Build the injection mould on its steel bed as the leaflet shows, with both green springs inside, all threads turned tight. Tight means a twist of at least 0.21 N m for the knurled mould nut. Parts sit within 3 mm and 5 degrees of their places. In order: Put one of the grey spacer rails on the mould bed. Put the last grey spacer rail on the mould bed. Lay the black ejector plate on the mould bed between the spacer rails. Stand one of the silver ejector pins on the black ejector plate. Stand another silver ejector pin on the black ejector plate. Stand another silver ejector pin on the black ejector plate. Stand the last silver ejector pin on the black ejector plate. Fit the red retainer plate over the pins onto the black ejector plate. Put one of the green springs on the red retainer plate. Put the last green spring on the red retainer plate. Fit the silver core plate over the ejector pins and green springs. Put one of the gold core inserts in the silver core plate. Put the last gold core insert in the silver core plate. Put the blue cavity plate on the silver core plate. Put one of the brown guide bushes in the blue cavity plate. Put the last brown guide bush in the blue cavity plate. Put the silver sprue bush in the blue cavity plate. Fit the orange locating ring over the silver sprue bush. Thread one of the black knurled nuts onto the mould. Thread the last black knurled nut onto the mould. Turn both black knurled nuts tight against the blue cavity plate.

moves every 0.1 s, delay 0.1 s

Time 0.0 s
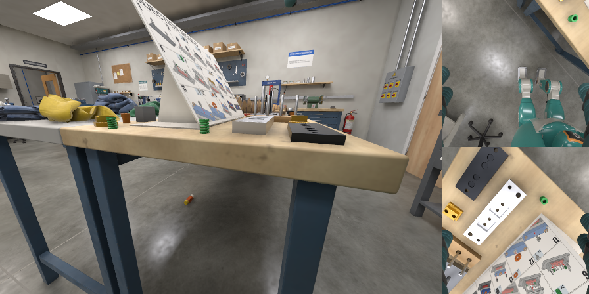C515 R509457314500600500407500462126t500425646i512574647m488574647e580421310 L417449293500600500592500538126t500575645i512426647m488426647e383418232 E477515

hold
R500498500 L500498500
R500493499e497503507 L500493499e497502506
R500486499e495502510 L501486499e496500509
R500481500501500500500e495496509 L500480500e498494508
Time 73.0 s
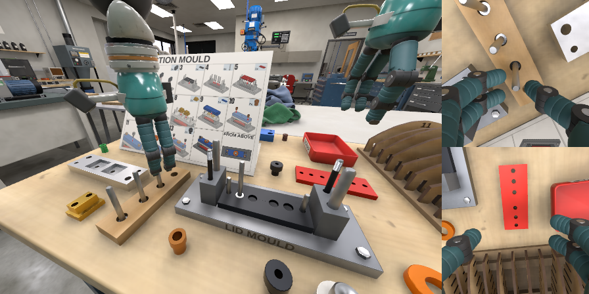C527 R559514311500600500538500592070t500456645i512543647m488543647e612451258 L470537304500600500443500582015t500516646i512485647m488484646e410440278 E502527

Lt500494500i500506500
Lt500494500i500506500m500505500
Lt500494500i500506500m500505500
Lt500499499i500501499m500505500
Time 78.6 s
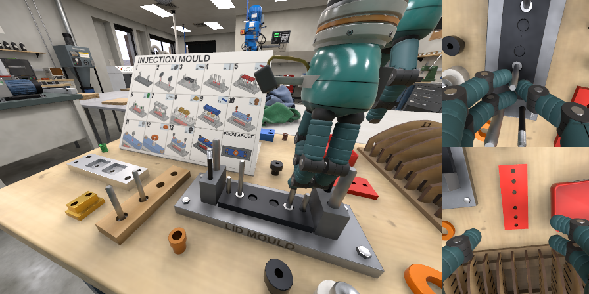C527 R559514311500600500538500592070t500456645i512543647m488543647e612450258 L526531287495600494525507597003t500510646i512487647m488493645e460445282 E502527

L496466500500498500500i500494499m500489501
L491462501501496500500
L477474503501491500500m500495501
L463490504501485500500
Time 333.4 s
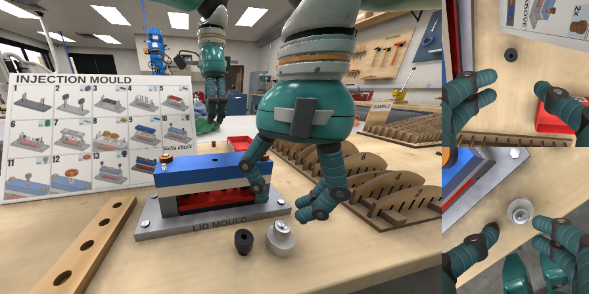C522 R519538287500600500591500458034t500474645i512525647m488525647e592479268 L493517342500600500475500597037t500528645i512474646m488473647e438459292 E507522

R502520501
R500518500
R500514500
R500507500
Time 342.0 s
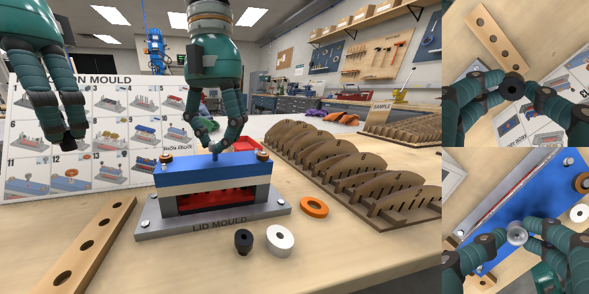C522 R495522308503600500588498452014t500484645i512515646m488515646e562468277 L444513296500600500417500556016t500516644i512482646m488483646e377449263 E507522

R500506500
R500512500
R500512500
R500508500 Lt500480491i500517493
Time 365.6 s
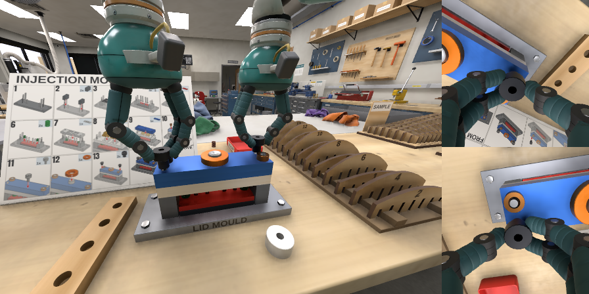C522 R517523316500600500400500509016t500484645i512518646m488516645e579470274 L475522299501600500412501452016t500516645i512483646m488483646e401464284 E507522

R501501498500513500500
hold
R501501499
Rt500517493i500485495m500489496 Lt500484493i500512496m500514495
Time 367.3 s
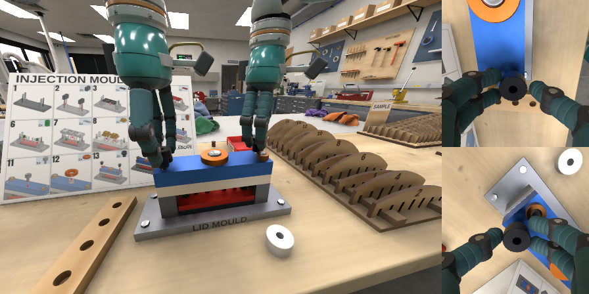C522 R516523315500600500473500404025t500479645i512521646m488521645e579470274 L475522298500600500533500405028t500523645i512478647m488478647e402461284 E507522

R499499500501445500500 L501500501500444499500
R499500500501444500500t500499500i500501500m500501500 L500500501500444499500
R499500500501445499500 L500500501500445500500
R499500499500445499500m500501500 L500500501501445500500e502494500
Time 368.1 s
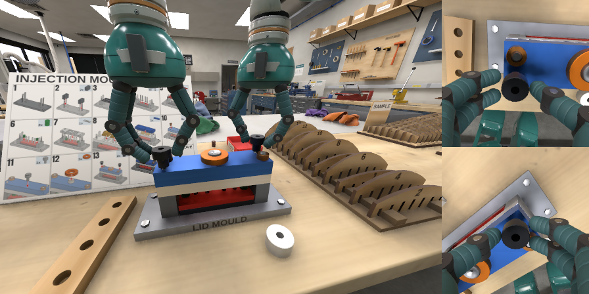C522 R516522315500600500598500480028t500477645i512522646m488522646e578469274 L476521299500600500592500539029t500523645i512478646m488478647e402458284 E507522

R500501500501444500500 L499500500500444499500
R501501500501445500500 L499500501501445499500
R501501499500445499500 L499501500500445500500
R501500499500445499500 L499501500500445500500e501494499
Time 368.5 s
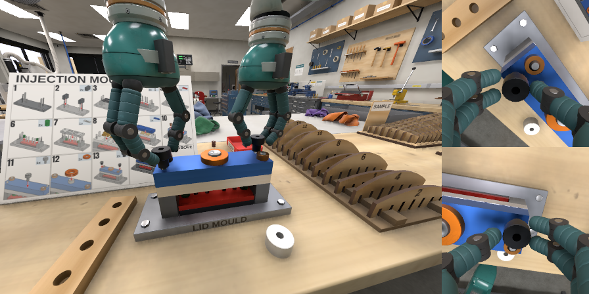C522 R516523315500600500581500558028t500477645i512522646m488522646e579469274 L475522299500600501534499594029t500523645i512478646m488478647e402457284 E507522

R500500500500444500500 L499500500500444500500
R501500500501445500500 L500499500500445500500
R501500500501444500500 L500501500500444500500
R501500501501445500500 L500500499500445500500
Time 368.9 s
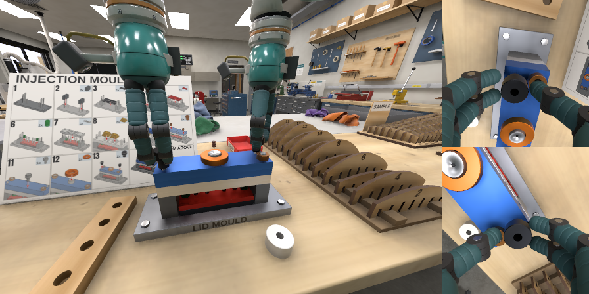C522 R516523315500600500512500599028t500477645i512522646m488522646e579470274 L475522299500600500453500588029t500523645i512478646m488478647e402455283 E507522

R501500501500445499500 L499500499501445499500
R501500501500444499500 L499500499501444499500e500492498
R500500500500449500500 L500500499500449500500
R500500500501468500500 L501500499500468500500
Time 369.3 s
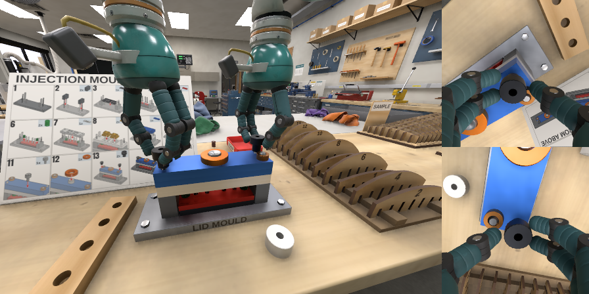C522 R517523315500600500436500577028t500477645i512522646m488522646e579469274 L475522299500600501404500526029t500523645i512478646m488478647e402452283 E507522

R500500500501488500500 L500500500500488500500
R500500500500498500500
hold
Rt500504500i500496500m500497500 Lt500496500i500503500m500505499
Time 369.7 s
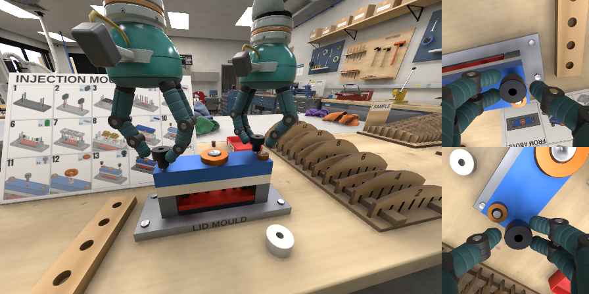C522 R517523315500600500422500563028t500477645i512522646m488522646e579469274 L475522298500600500400500507029t500523645i512478646m488478647e402452283 E507522

Rm500496500 Li500504500m500506499
R500500501500502500500t500504500i500496500 L500500501500501500500t500496500m500505500
R500500501500505500500t500504500i500501500m500501500 L500500501500505500500t500496500i500504500m500499500
R500500500500511500500t500501500i500499500m500500501 L500500501500511500500t500498500i500504500m500499500
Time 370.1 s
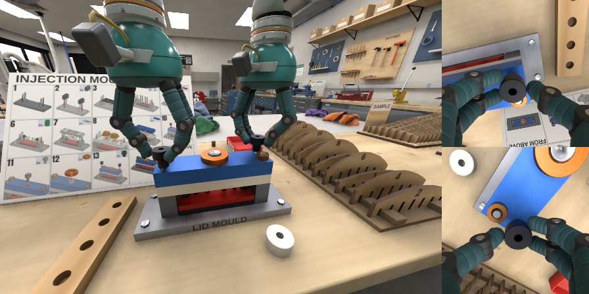C522 R516523315500600500424500565022t500480645i512519647m488519646e579469274 L475522299500600500400500509022t500520645i512481646m488480647e402452283 E507522

R500500500500528500500t500506498i500495499m500496499 L500500501500527500500t500499500i500501500m500502499
R500500500499545500500t500511496i500490497m500491497 L500501501500543500500t500494498i500504499m500507499
R499500500499553500500t500514494i500488496m500488496 L500501501500550501500t500489496i500508497m500510497
R500500500500556500500t500508496i500492497m500494498 L500500500499552501500t500486494i500511496m500512496
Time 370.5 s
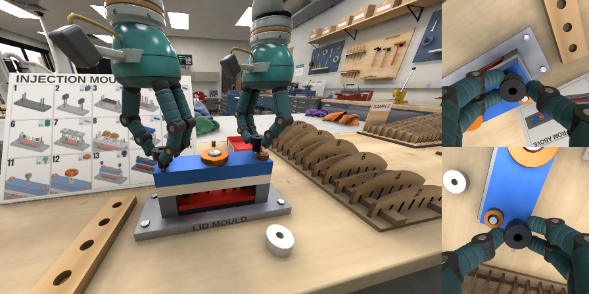C522 R516523315500600500463500593018t500483645i512518646m488517646e579469274 L475522299500600501415500553019t500518645i512482647m488481647e402454283 E507522

R500500500500556501500t500508497m500496499 L500500500499553501500t500489496i500509497m500510497
R500500500500556501500t500510496i500492497m500495498 L500500500500552500500t500488495m500510497e500501500
R500500500499556500500t500512495i500491497m500494498 L500500500500552500500i500509497m500511497
R500500501499556500500t500513495i500490497m500493498 L500500499500553500500t500487495
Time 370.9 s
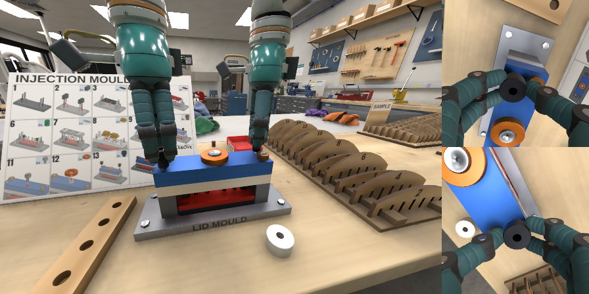C522 R516523315500600500544500590018t500482645i512517646m488516646e579469274 L475522299500600500477500597017t500517645i512483646m488482646e402455283 E507522

R500500501499556500500 L500500499500553501500
R500500501500556500500t500514495m500493498 L500500499500553501500
R500500501500555500500 L500500499499552501500
R500500501500556500500 L500500499499552501500
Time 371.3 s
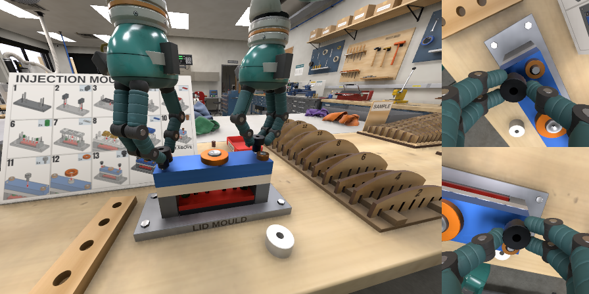C522 R516523315500600500596500529017t500482645i512517646m488516646e578469274 L476522299500600500553500585017t500518645i512484646m488483646e402458284 E507522

R501500501499556501500 L500500499500552500500e500501500
R501500501499556501500 L500500499500552500500
R501500501499556500500 L500500499500552501500
R501500501499556500500 L499500499499553501500
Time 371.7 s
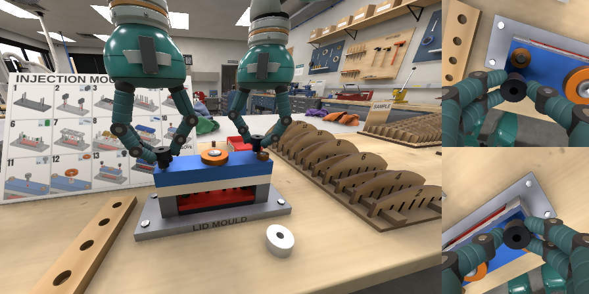C522 R516523315499600500586500448017t500482645i512517646m488516646e578469274 L476522299500600500597500524017t500517645i512484646m488483646e403459284 E507522

R501500501500555500500 L499500499499553500500
R502500500500555500500 L499500499500552500500e499501499
R502500500499556500500 L499500499500552500500
R502500500499556500500 L499500499500552501500
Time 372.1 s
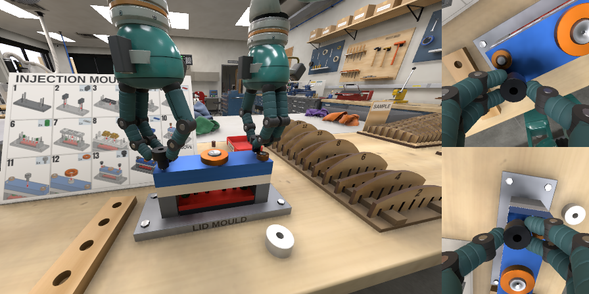C522 R516523316500600500520500402017t500483645i512517646m488516646e578469274 L476522299500600500586500448017t500518645i512484646m488483646e402460284 E507522

R502500500499556500500 L499500499500552501500
R502500500499556500500 L498500499500553500500
R502500499499555500500e501504500 L498500499499552500500
R501500499500556500500 L498500499499552500500
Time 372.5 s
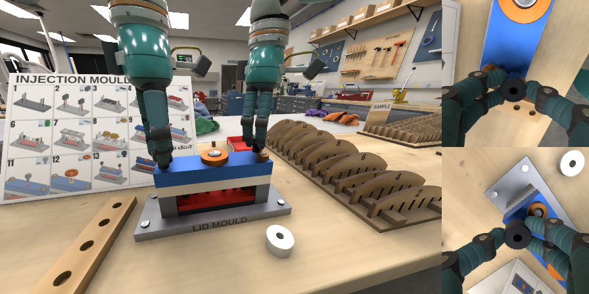C522 R516523316500600500441500419017t500483645i512517646m488517646e578470274 L476522298500600500524500403017t500517645i512484646m488483646e402462284 E507522

R501500499500556500500 L499500500500552500500e499500500
R501500499499555500500i500489496m500492497 L498500500500552500500
R501500499499555501500 L499500500500552501500
R500500499500552501500 L499500500500553501500
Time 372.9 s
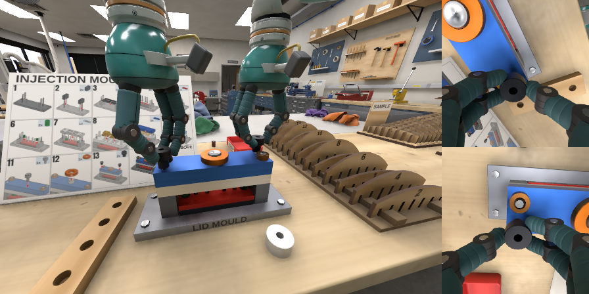C522 R517523316500600500401500489017t500483645i512518646m488517646e579470274 L475522299500600500449500414017t500517645i512483646m488483647e402463284 E507522

R500500499500533500500 L499500500500552500500
L499501500499549500500
L499500500499531500500
R500500500500500500500
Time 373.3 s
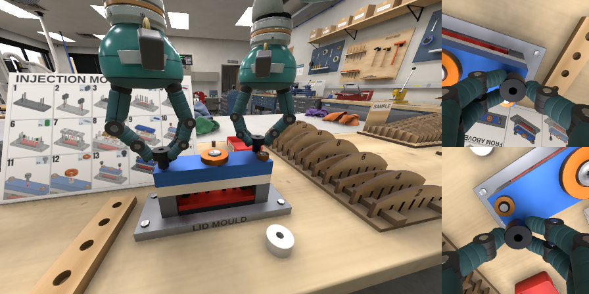C522 R517523315500600500404500528017t500483645i512518646m488517646e579470274 L475522299500600500405500469017t500517645i512483646m488482647e401465284 E507522

L500500500500502500500
hold
Rt500510496i500491497m500494498 Lt500491496i500506498m500508497
Rt500503499i500497499m500498499 Lt500497499i500502499m500503499
R500500500500498500500t500499500i500501500m500501500 L500500500500498500500t500501500i500499500m500499500
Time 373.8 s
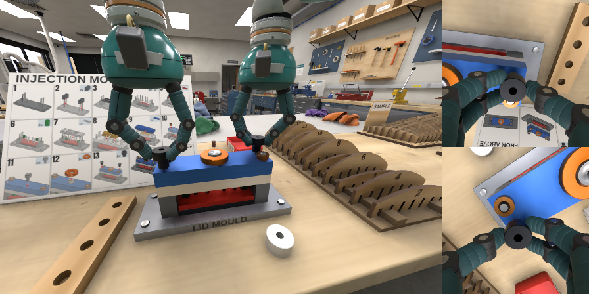C522 R517523315500600500404500528018t500483645i512518646m488517646e579470274 L475522299500600500404500473018t500517645i512483646m488482647e401465284 E507522

R500500500500492500500t500498500i500502500m500502500 L500500500500492500500t500502500i500498500m500498500
R500500500500484500500t500497500i500503500m500503500 L500500500500484500500t500503500i500497500m500497500e501495500
R500500501500468500500t500497500i500503500m500503500 L500501499500468500500t500503500i500496500m500497500
R500500501500453500500 L500500499501453500500t500503500m500497500
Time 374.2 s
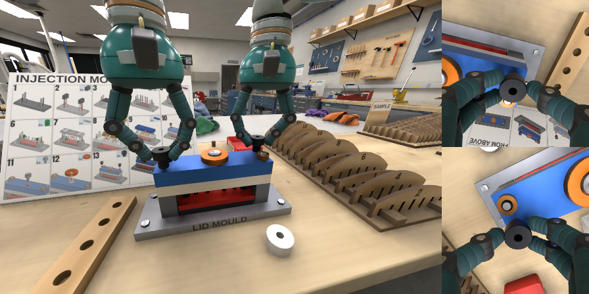C522 R517523316500600500400500502024t500480645i512521647m488521646e579470274 L475522299500600500414500448024t500520645i512480646m488479647e401463284 E507522

R499500500501446499500i500501500m500502500 L500500500500446500500m500498500
R499500500501445499500t500498500m500501500 L501500500500444500500
R499500500501445500500 L501500500500444500500t500501500
R499500501500445500500 L501500500501444500500t500501500e501494499
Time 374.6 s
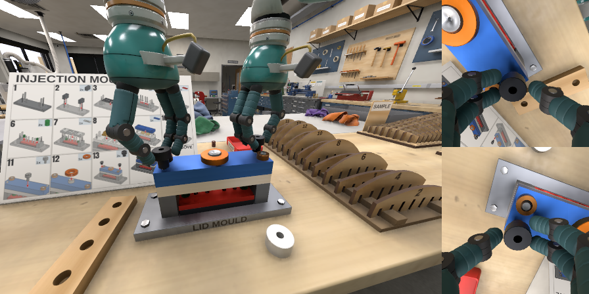C522 R516523316500600500430500429027t500478645i512522647m488522646e579470274 L475522298500600500479500402028t500522645i512478646m488477647e402463285 E507522

R499500500500445500500t500499500 L501500500501445500500
R499500500501444500500 L501499500501445499500
R499501500501444500500 L500501500500444499500
R500500500501445499500 L500500501500445500500
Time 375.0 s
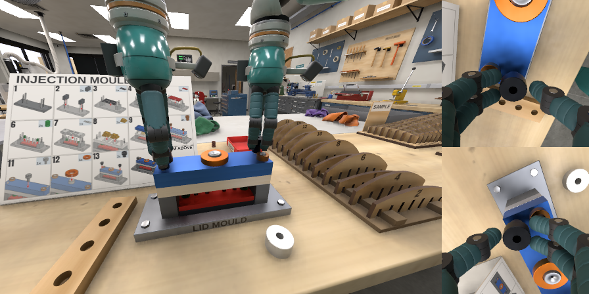C522 R516523316500600500504500400028t500477645i512522647m488522646e578470274 L475522298500600500557500418029t500523645i512478646m488477647e402462284 E507522

R500499499501445499500 L501499501500444500500e501494500
R499500499501445500500 L501500501500445500500
R499500499500445500500 L500500501501444500500
R500500499500445499500 L500500501501445500500
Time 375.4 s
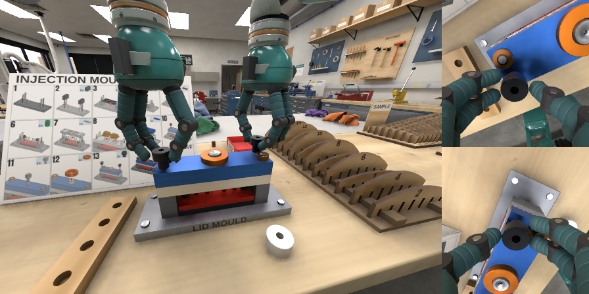C522 R516523315500600500576500435028t500477645i512522647m488522646e578470274 L476522299500600500599500487029t500523645i512478646m488477647e403460284 E507522

R500499500501445500500 L499499501501445499500
R500500500501445500500 L499500501500444499500e499494499
R500500499501445500500 L500500500500444500500
R500500499500445499500 L500500500500445500500
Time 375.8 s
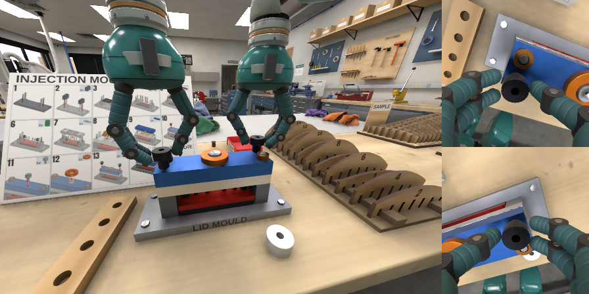C522 R516523315500600500599500512028t500477645i512522647m488522646e578470274 L475522299500600500576500565029t500523645i512478646m488477647e402458284 E507522

R501499500500445500500 L500499500500445500500
R500500499501444500500 L499500500500444500500
R501500499501445500500 L499500500501445500500
R501500500501444499500 L499500500501444500500e499493498
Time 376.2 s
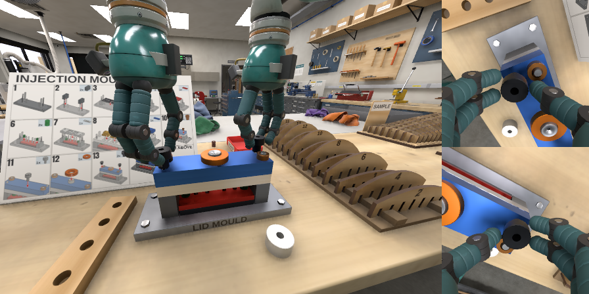C522 R516523315500600500559500581028t500477645i512522647m488522646e579470274 L475522299500600500505500600029t500523645i512478646m488477647e402457284 E507522

R501500501500444499500 L499500500500444500500
R501500500500445500500 L499500500500445499500
R501501500500446500500 L499501500500445499500
R501500500501445500500 L500500499500445500500
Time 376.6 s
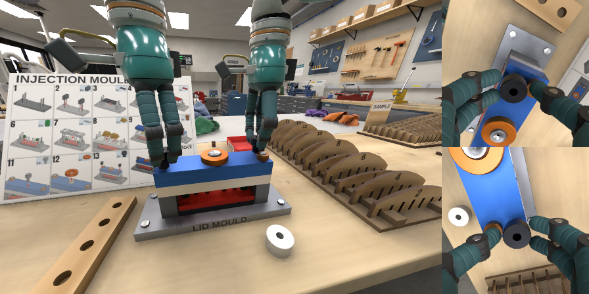C522 R516523315500600500481500598028t500477645i512522647m488522646e579470274 L475522299500600500429500571029t500523645i512478646m488477647e402455283 E507522

R500500501501445500500 L500499499500445500500e502493499
R500500501501449500500 L500500499501448500500
R500500500500468499500 L500500500501467500500
R501500500500487499500 L500500500500488500500
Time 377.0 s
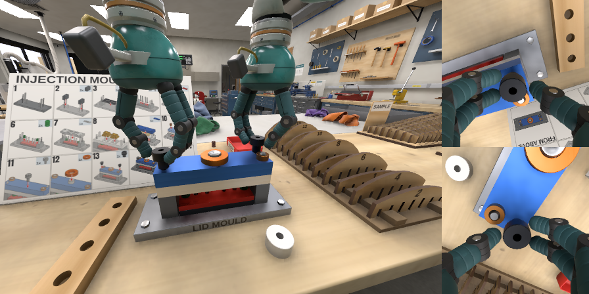C522 R517523315500600500423500564028t500477645i512522647m488522646e579470274 L475522299500600501400500510029t500523645i512478646m488477647e403453283 E507522

R500500500500498500500 L500500500
hold
R500500500t500504500i500496500m500497500 Lt500496500i500503500m500505500
Ri500495500m500496500 Li500504500m500506500
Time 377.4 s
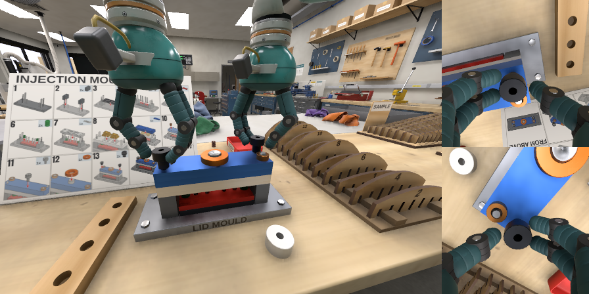C522 R517523315500600500422500562027t500477645i512522647m488522646e579470274 L475522299500600500400500508028t500523645i512478646m488478647e403453283 E507522

R500500500500502500500t500504500i500495500 L500500500500501500500t500496500i500504500
R500500500500505500500t500504500i500499500m500496500 L500500500500505500500t500496500i500504500
R500499500500510500500t500499500m500496500 L500500500500511500500t500501500i500504500m500501499
R500500500500527500500t500501500i500498499m500500501 L500500500500527500500t500498500i500501500m500504499
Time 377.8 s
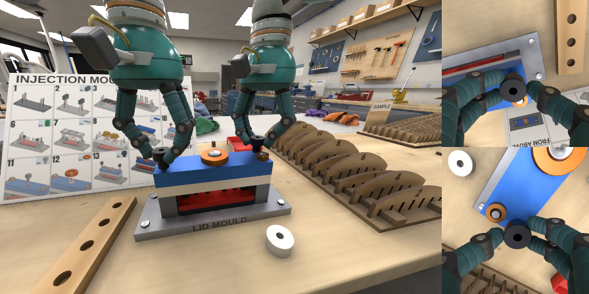C522 R517523315500600500427500568022t500480646i512520647m488518647e579470274 L475522299500600500401500516021t500520646i512481647m488481647e402453283 E507522

R500500500499543500500t500506498i500493498m500496499 L500500501499543500500t500492497i500506498m500508497
R499500499499551500500t500512496i500490497m500493497 L500500501499551500500t500486494i500510496m500511496
R499500500500552500500t500515494i500488496m500489496 L500500500500552501500t500485494i500511496m500512496
R500500500500553500500t500512495i500490497m500492497 L500500500500552501500t500491497i500507498m500508498e500501500
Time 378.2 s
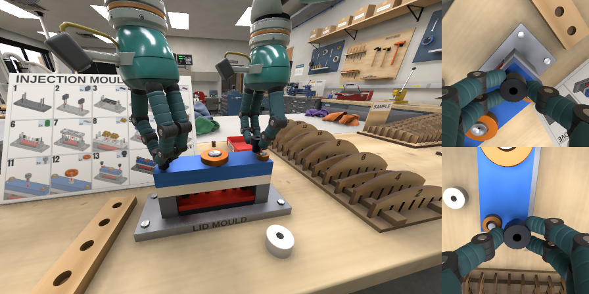C522 R516523315500600500488500599018t500482645i512517646m488516646e578469274 L475522299500600500435500576017t500517645i512483646m488483646e402455283 E507522

R500499500500553501500t500510496i500492497m500494498 L500500500500552500500t500491497
R500499500500553501500t500512496i500490497m500494498 L500500500500553500500t500489496i500507497m500509497
R500500501499552500500t500513495i500489497m500493498 L500500500500553501500t500490496m500508497
R500500501499552500500t500515494i500488496m500492497 L500500500500552501500t500489496m500509497
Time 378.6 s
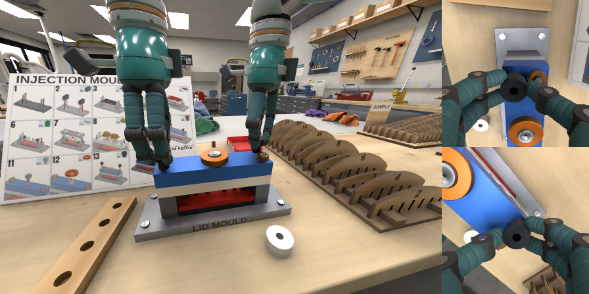C522 R516523315500600500561500579017t500482645i512517646m488515646e578470274 L475522299500600500507500600017t500518645i512484646m488483646e402457284 E507522

R500499501500553500500 L500500500499552500500t500487495i500508497m500510497
R500500501500553500500 L500500499499553500500i500509497m500511496e500501501
R500500501500553500500 L500500499500553500500t500486494
R500499501499553500500 L500500499500553500500m500510496
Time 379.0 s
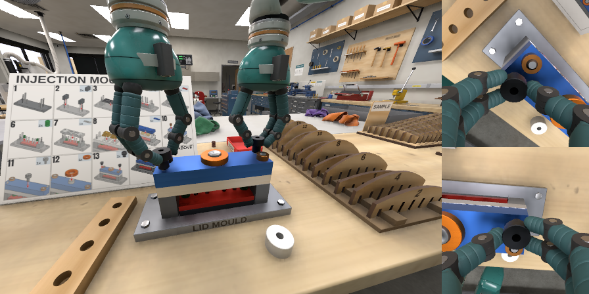C522 R516523315500600500599500513017t500482645i512516646m488515646e578469274 L476522299500600500575500566017t500518645i512484646m488484646e402458284 E507522

R500499501499552501500 L500500499500552501500
R501500502500552500500 L500500499500551501500
R501500502500552500500 L500500499500552500500
R501499501500552500500 L500500499500552500500e499501500
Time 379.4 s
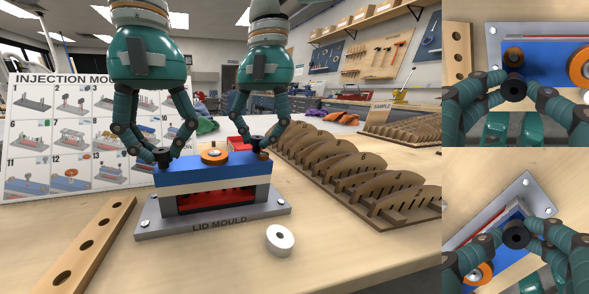C522 R516523315500600500580500440017t500482645i512517646m488515646e578469274 L476522299500600500600500495017t500518645i512484646m488484646e402460284 E507522

R501500501500552500500 L499500499500552501500
R502500501499552500500 L499500499500552501500
R502499501499552501500 L499500499499552500500
R502500501500552500500 L499500499499552500500
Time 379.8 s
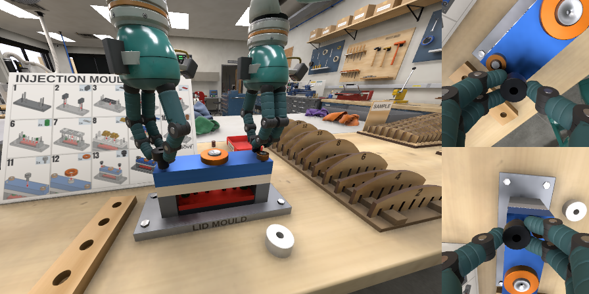C522 R516523316500600500515500401017t500482645i512517646m488516646e578469274 L476522299500600500568500426017t500518645i512484646m488484646e402461284 E507522

R502500501500552500500 L499500499500552501500e500501499
R502499500499553500500 L499500499500552501500
R502500500499553500500e501503500 L499500499499552500500
R502500500499552500500 L499500500499552500500
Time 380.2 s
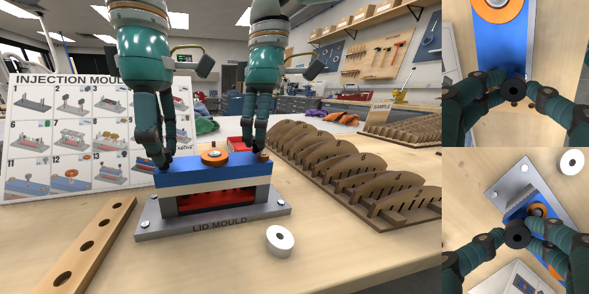C522 R516523316500600500441500420017t500483645i512517647m488516646e578470274 L476522298500600500497500400017t500517645i512484646m488483646e402463284 E507522

R502499499500552500500 L499500500500552500500
R501499499500553500500 L499500500500553500500e499500499
R501500499500552500500 L499500500500552501500
R501500499499552501500 L499500500500552501500
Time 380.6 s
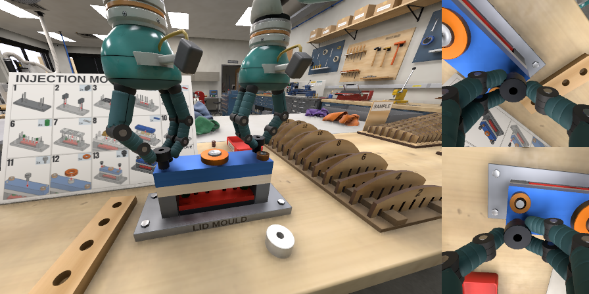C522 R516523316500600500401500484017t500483645i512517647m488516646e578470274 L475522299500600500428500431017t500517645i512483646m488483646e402463284 E507522

R501500499499549501500 L499500500499549500500
R500499500500531500500 L499500500499531500500
R500499500500511500500 L500500500500511500500
R500499500500502500500t500513495i500488496m500493498
